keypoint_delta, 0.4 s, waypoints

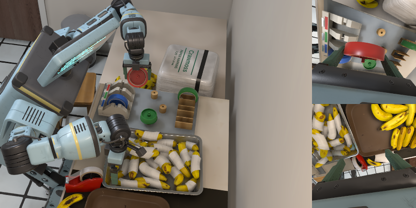R -68 1233 875, 0 100 0, -16 0 -99, 110. L -16 1320 1444, 6 100 1, 100 -6 -8, 96. Base. Camera 2263, 4 72 69, 100 -5 0

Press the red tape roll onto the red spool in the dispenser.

R500500500 L433536467497475605517463622
